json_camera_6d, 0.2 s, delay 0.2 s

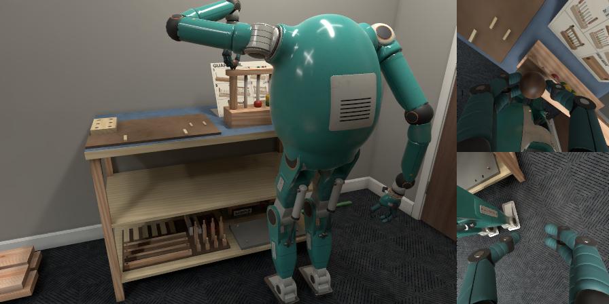R 693 306 1442, -21 79 58, 98 16 13, 39, tips 0 -29 145, 12 28 147, -12 28 147. L 23 -408 1426, 2 93 37, 57 -31 76, 35, tips 0 27 146, 12 -26 146, -12 -24 146. Base. Camera 1237, -1 -93 -37
{"right": {"position": [0.693, 0.306, 1.442], "rotation": [-0.012, -0.592, 0.806, 0.979, 0.159, 0.131], "gripper": 0.039, "thumb": [0.000, -0.029, 0.145], "index": [0.012, 0.028, 0.147], "middle": [-0.012, 0.028, 0.147]}, "left": {"position": [0.023, -0.408, 1.426], "rotation": [-0.819, -0.197, 0.538, 0.573, -0.314, 0.757], "gripper": 0.035, "thumb": [0.000, 0.027, 0.146], "index": [0.012, -0.026, 0.146], "middle": [-0.012, -0.024, 0.146]}, "base": [0.000, 0.000, 0.000]}

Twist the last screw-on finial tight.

{"right": {"position": [0.693, 0.306, 1.442], "rotation": [-0.012, -0.592, 0.806, 0.979, 0.159, 0.131], "gripper": 0.040, "thumb": [0.000, -0.029, 0.145], "index": [0.012, 0.028, 0.146], "middle": [-0.012, 0.028, 0.146]}, "left": {"position": [0.023, -0.408, 1.426], "rotation": [-0.810, -0.202, 0.550, 0.585, -0.311, 0.749], "gripper": 0.042, "thumb": [0.000, 0.030, 0.146], "index": [0.012, -0.030, 0.146], "middle": [-0.012, -0.028, 0.146]}, "base": [0.000, 0.000, 0.000]}
